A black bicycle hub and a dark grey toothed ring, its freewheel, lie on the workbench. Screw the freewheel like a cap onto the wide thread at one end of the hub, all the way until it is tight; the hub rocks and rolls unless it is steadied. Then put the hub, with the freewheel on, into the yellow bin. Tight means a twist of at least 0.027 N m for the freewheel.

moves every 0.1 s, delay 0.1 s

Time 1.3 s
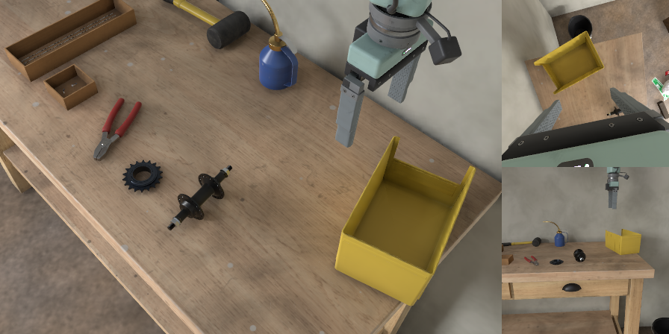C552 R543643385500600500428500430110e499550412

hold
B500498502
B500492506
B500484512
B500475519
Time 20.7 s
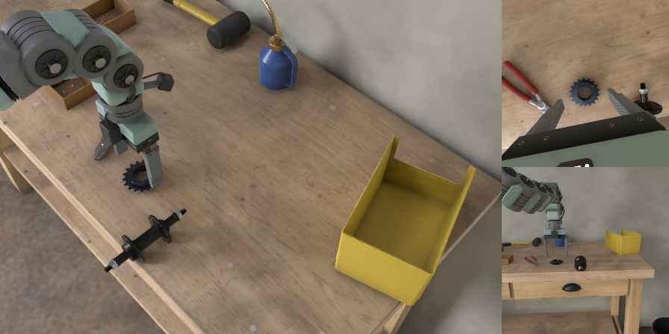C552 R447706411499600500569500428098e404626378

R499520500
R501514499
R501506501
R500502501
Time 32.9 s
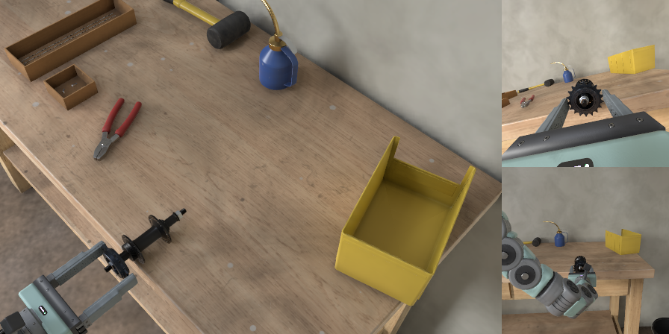C552 R444707363572500569569500428075e352671327

R505499505
R502500503
R501500502503500503500
R500500501514500514500
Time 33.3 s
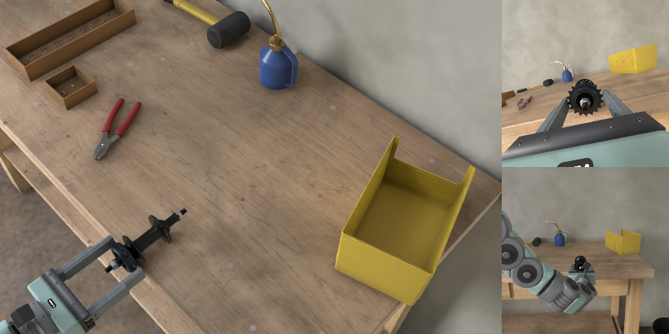C552 R447707366572500569569500428075e354671329

R500500502527500526500
R500500502536500533500
R500500501538500535500
R500500501530500529500
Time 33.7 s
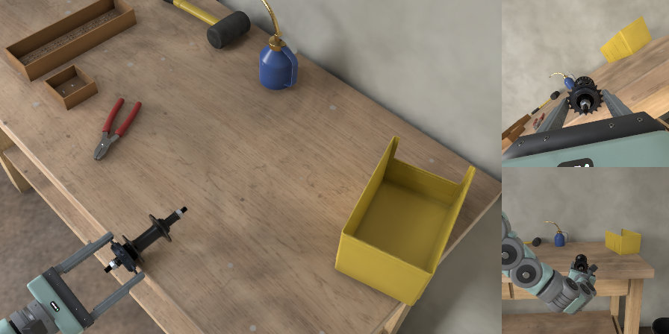C552 R447707366572500569561546436075e354671329

R499501501518500518500
R499501500494500495500
R501501499471500474500
R501500499460500464500
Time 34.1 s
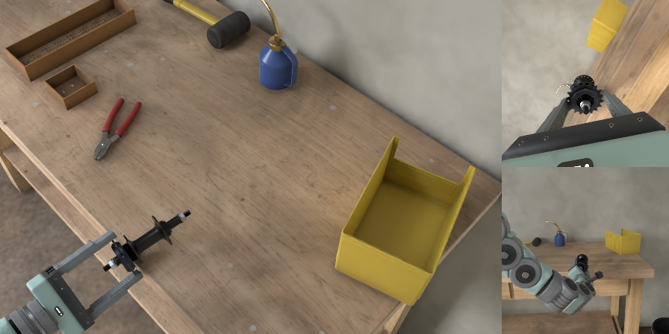C552 R446707366572500569548572450075e353672329

R501500499461500464500
R501498499474500477500
R502496499486500492500
R501494501490499501500e486496502
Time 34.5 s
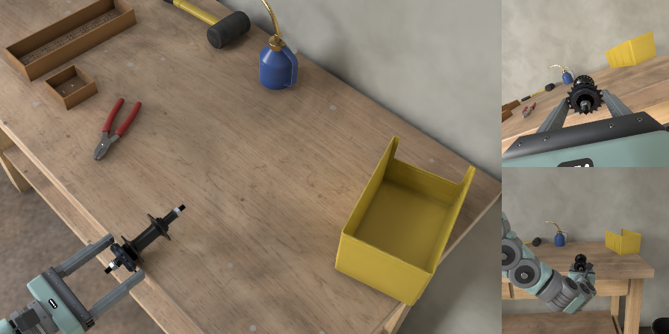C552 R447708366572502569568511428075e353672330

R501492500490500502500
R500493501492500501500
R500494501495500501500
hold
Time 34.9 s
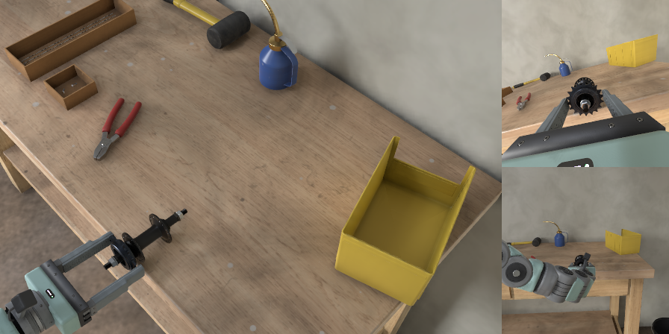C552 R447705366572514568569501427075e347670331

hold
hold
R500499500500500499500
hold
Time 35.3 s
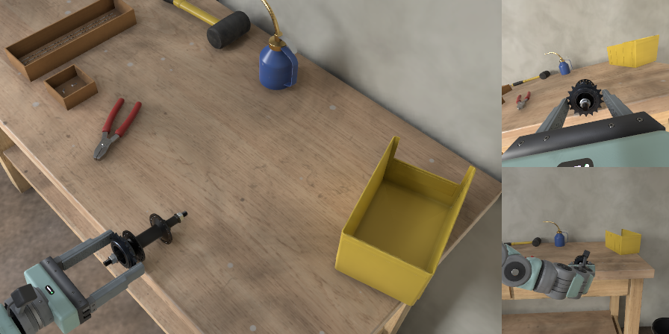C552 R447705366572516568569501427075e346669331

hold
R500499507
R500499515
R499499529500500500500
